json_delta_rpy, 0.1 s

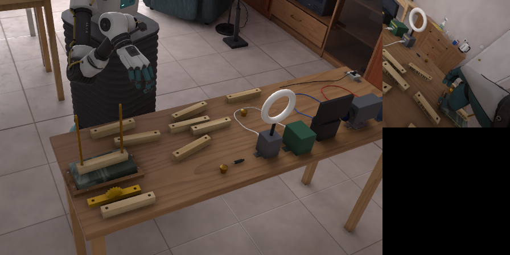R 563 -367 204, 25 -7 -97, 96 -13 26, 36, tips 15 21 124, 24 72 126, 6 72 125, -10 40 66, -22 39 60. Base. Camera 1365 -1162 968, -46 62 -63, 76 64 8

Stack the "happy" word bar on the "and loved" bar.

{"arm": {"position": {"x": 6.3, "y": -1.7, "z": -9.1}, "rotation": {"roll": -0.6, "pitch": -0.2, "yaw": -3.8}}}
